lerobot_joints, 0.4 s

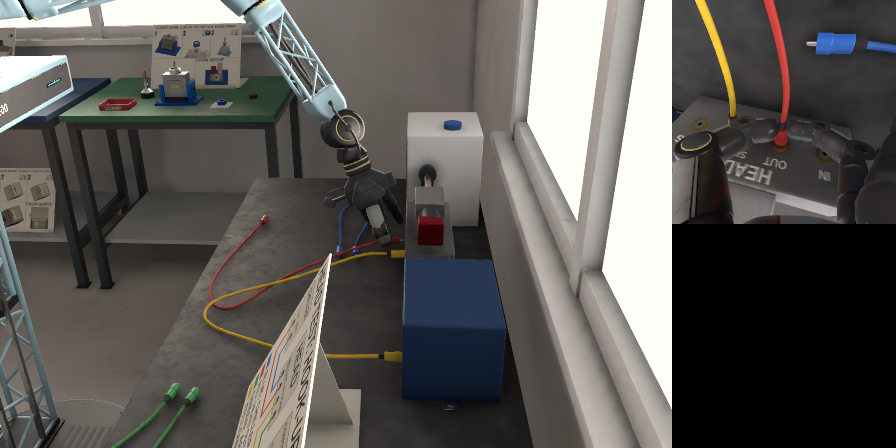R joints -28 74 -19 79 -2 12 -66, 887 146 50, 37 -18 -91, 0 98 -20, 7, tips 0 -18 156, 30 126 155, 0 12 158, -30 126 155. Torso joints 770. Camera 910 -1201 749, -10 90 -43, 100 9 -4
{"j1.pos": -27.7, "j2.pos": 74.0, "j3.pos": -19.4, "j4.pos": 79.1, "j5.pos": -1.9, "j6.pos": 11.7, "j7.pos": -65.9, "grip.pos": 5, "thumb_x.pos": 0.0, "thumb_y.pos": -18.2, "thumb_z.pos": 156.1, "index_x.pos": 30.3, "index_y.pos": 126.2, "index_z.pos": 155.5, "middle_x.pos": 0.0, "middle_y.pos": 12.3, "middle_z.pos": 158.5, "ring_x.pos": -30.3, "ring_y.pos": 125.7, "ring_z.pos": 155.1, "t1.pos": 769.7}

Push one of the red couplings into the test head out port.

{"j1.pos": -27.1, "j2.pos": 74.5, "j3.pos": -19.1, "j4.pos": 77.3, "j5.pos": -2.1, "j6.pos": 12.9, "j7.pos": -66.1, "grip.pos": 0, "thumb_x.pos": 0.0, "thumb_y.pos": 0.0, "thumb_z.pos": 145.1, "index_x.pos": 30.3, "index_y.pos": 126.0, "index_z.pos": 155.7, "middle_x.pos": 0.0, "middle_y.pos": -15.9, "middle_z.pos": 138.4, "ring_x.pos": -30.3, "ring_y.pos": 125.7, "ring_z.pos": 155.1, "t1.pos": 769.7}
